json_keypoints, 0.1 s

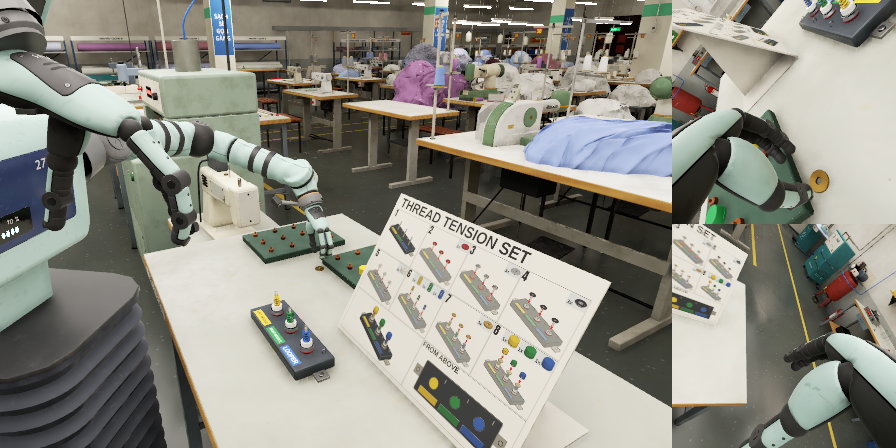R 468 -309 1225, 0 0 -100, 100 0 0, 81, tips 13 -10 103, 18 89 104, 3 90 105. L 460 447 850, 2 -2 -100, -68 73 -3, 32, tips 13 -17 105, 20 -62 106, 5 -62 105. Base. Camera 664 -575 1336, -14 92 -37, 99 15 -1
{"right": {"points": [467.6, -308.8, 1344.8, 417.3, -308.7, 1224.8, 517.9, -308.6, 1224.8], "thumb": [12.6, -10.3, 103.3], "index": [17.8, 89.0, 104.3], "middle": [3.4, 89.6, 105.3]}, "left": {"points": [457.0, 450.0, 970.1, 442.1, 466.3, 849.3, 477.8, 428.1, 851.1], "thumb": [12.7, -17.0, 104.8], "index": [20.0, -62.2, 105.6], "middle": [5.1, -61.7, 105.4]}, "base": [0.0, 0.0, 0.000]}

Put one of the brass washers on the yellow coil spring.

{"right": {"points": [467.5, -308.8, 1344.8, 417.2, -308.6, 1224.8, 517.8, -308.5, 1224.8]}, "left": {"points": [456.9, 449.9, 970.2, 437.3, 471.2, 849.2, 482.3, 423.1, 851.4], "thumb": [12.7, 1.8, 104.9], "index": [15.9, -81.6, 105.7], "middle": [4.6, -39.7, 81.6]}, "base": [0.1, 0.0, 0.000]}
